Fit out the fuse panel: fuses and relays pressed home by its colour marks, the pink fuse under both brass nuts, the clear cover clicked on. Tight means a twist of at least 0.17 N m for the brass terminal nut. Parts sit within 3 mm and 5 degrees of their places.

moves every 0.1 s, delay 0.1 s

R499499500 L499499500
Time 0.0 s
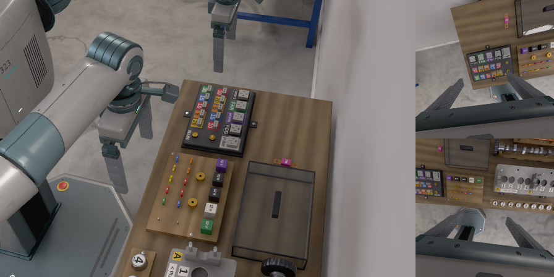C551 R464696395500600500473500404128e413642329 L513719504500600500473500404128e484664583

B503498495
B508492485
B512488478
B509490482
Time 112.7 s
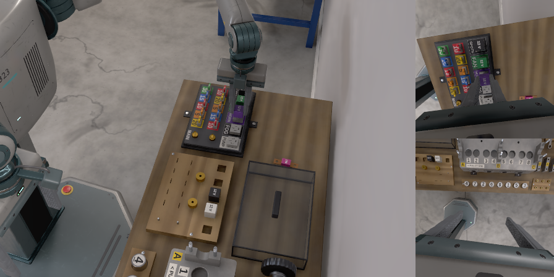C551 R424695353500600500468500405128e363659304 L524763491500600500598500478027e495679570

hold
L498506503
L498502503
L498501503
hold
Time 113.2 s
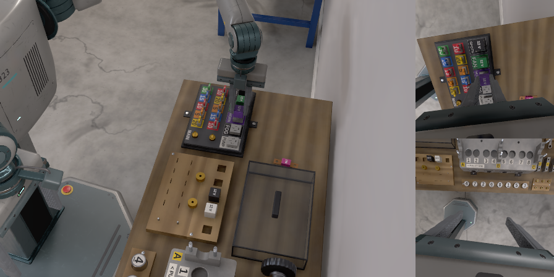C551 R425695353500600500468500405128e363659304 L524763491500600500598500478027e495679570

hold
hold
hold
hold
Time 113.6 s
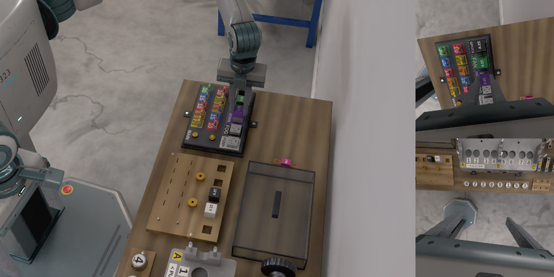C551 R425695353500600500468500405128e363659304 L524763492500600500598500479027e495680571

L499501501
L499502501
hold
L499503501
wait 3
L500503501
L499502500
L498502500
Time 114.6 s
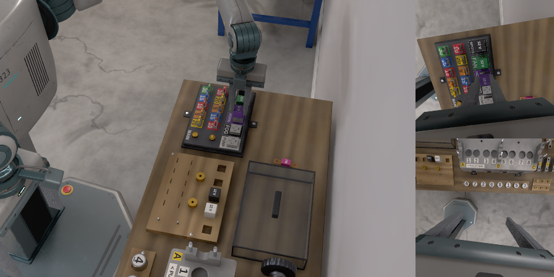C551 R425695353500600500468500405128e363659304 L524763492500600500598500479027e495680570

hold
L498503500
hold
L498502501
hold
L497503500
L497503501
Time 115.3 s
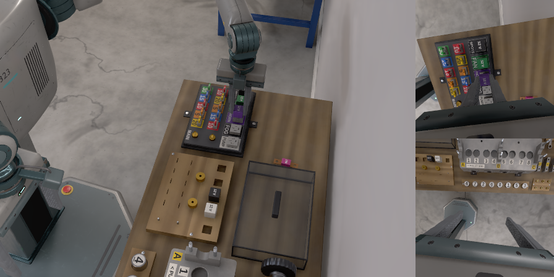C551 R425695353500600500468500405128e363659304 L524763492500600500598500479027e495680570

L498502502
L499502502
L499503502
hold
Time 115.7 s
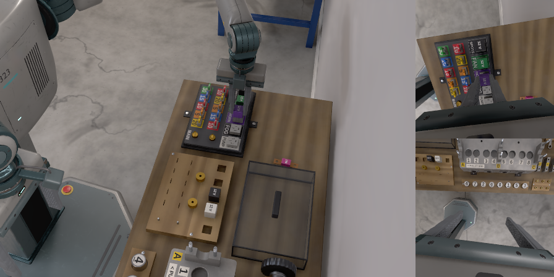C551 R425695353500600500468500405128e363659304 L524763492500600500598500479027e495680571

L500503501
hold
hold
L500502500
L500503499
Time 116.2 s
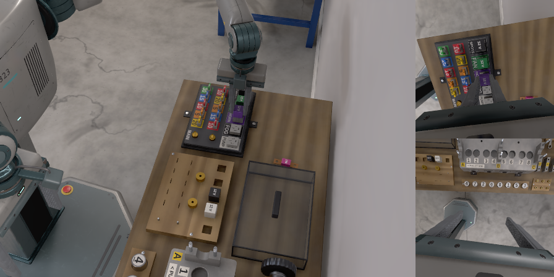C551 R425695353500600500468500405128e363659304 L524763492500600500598500479027e495680570

hold
L498503500
L498502499
hold
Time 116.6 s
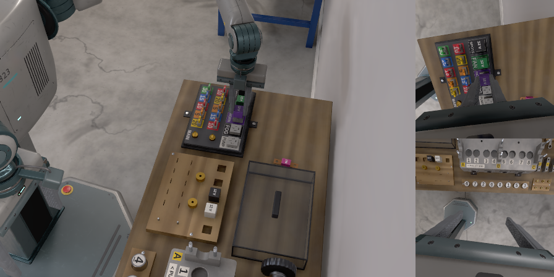C551 R425695353500600500468500405128e363659304 L524763492500600500598500479027e495680570

L497502500
L496502500
L496502501
hold
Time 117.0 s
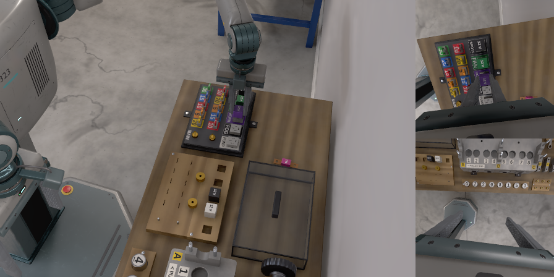C551 R425695353500600500468500405128e363659304 L524763492501600500598500479027e495680570

L496503502
hold
L496502503
hold
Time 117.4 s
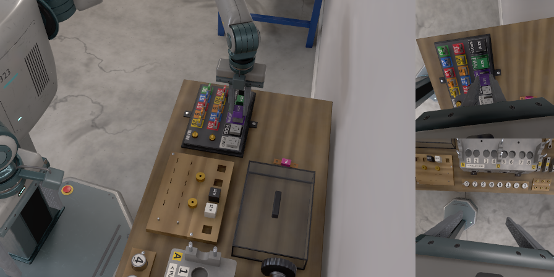C551 R425695353500600500468500405128e363659304 L524763492501600500598499479027e495680571

L497503504
L498503504
hold
L499503505
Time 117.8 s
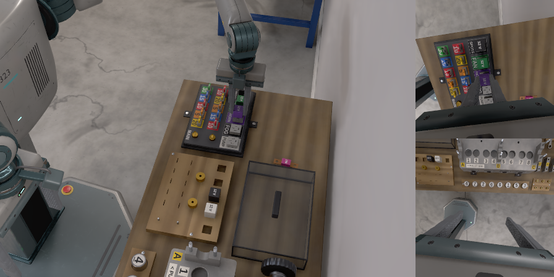C551 R425695353500600500468500405128e363659304 L524763492501600499598499478027e494680571

L500503505
L500504504
L501504503
L501503503
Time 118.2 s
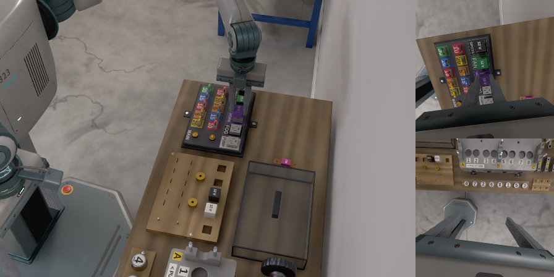C551 R424695353500600500468500405128e363659304 L524763492500600499598500478027e494680572

L502503502
hold
L502503501
L502503500
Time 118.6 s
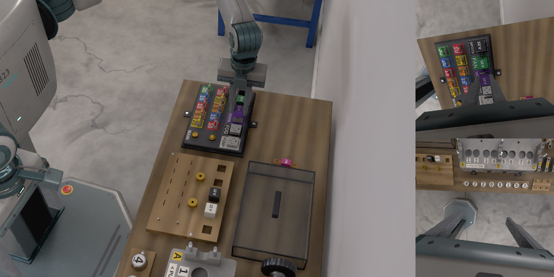C551 R424695353500600500468500405128e363659304 L524763492499600499598501479027e495680571

L502503499
hold
L501503498
L500502498
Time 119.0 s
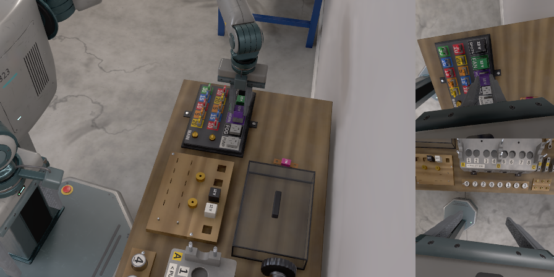C551 R425695353500600500468500405128e363659304 L524763492499600500598501479027e495680570

L499502497
L498502496
hold
L497502497
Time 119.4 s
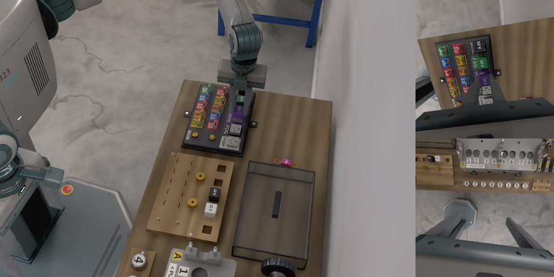C551 R425695353500600500468500405128e363659304 L524764492499600501598501479027e495680569

L496502497
L495502497
L494502497
hold
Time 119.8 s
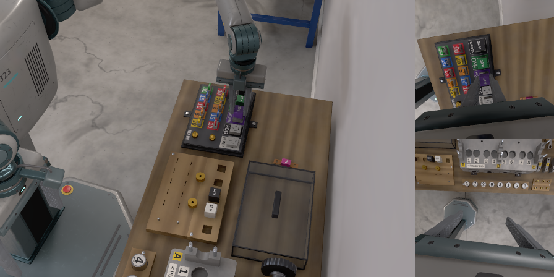C551 R425695354500600500468500405128e363659304 L524764492501600501598500479027e495680569

L493502498
L494502499
L495502501
L497502501498501502500
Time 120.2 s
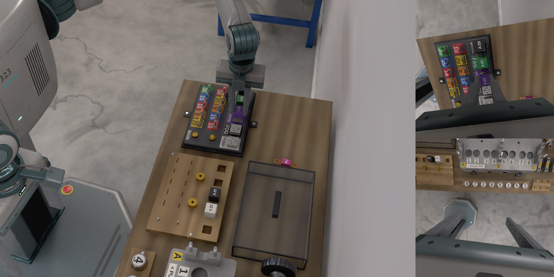C551 R425695353500600500468500405128e363659304 L524764492502600501598499479027e495680570

L499502502
L500502503
L501503503500501501500
hold
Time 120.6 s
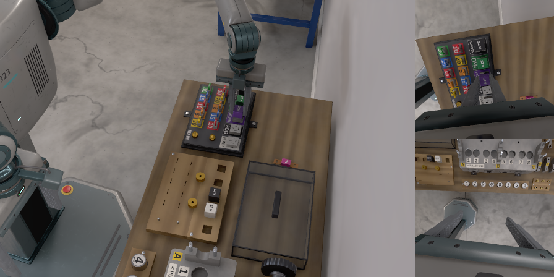C551 R424695353500600500468500405128e363659304 L524764492500600499598499478027e495680571

L502503502501499500500
hold
L500503503
L500503504
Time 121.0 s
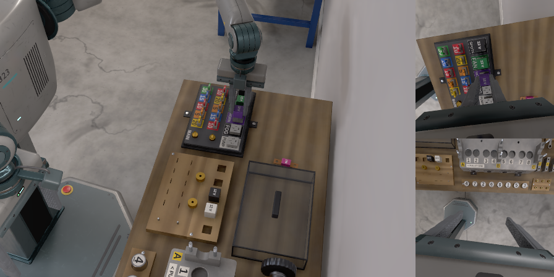C551 R424695353500600500468500405128e363659304 L524764492500600499598500478027e495681571

L501502505
hold
L502503505
L502503506
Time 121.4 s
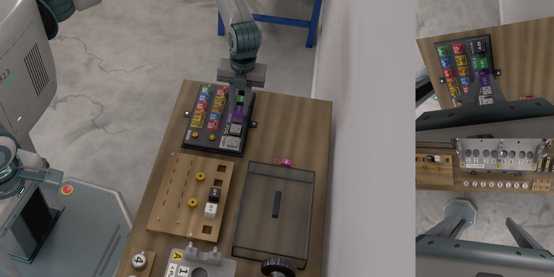C551 R425695353500600500468500405128e363659304 L524764492500600499598500478027e494681571

L502503507
L503503507
L504503507
L503503505501499500500
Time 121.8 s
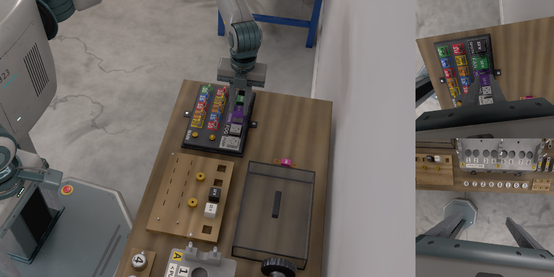C551 R424695353500600500468500405128e363659304 L524764492499600498598500478027e494681572

L502503502500499500500
L501504501499500501500
L500504500499500501500
L499503499
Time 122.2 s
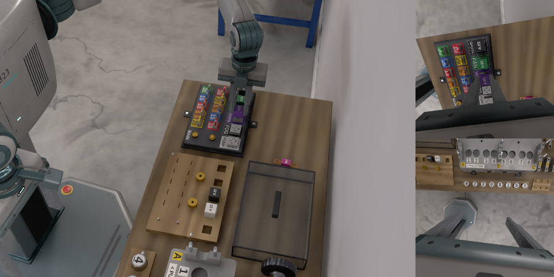C551 R425695353500600500468500405128e363659304 L524764492498600497598502479027e494681572

L498501499
hold
L497501498500501500500
hold
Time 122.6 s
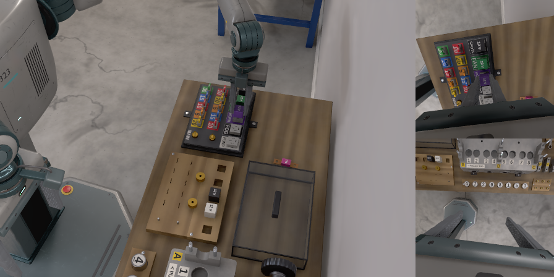C551 R425695353500600500468500405128e363659304 L524764492498600497598502479027e494681572

L497502499
L499502499
hold
L500502498
hold
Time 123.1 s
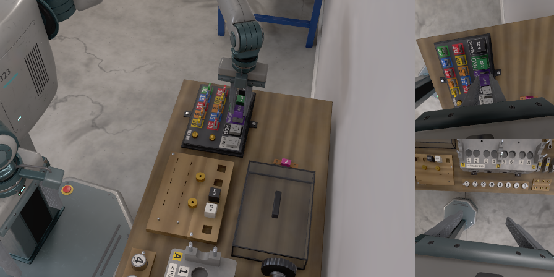C551 R425695353500600500468500405128e363659304 L524764492498600498598502478027e494681571

L501502497
L502502497
L503501496
hold
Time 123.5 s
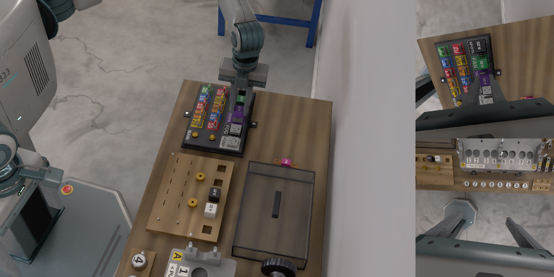C551 R425695353500600500468500405128e363659304 L524764492497600498597503478027e495681571

L503502495498500499500
L503502494
L503501494
L501501497499500499500
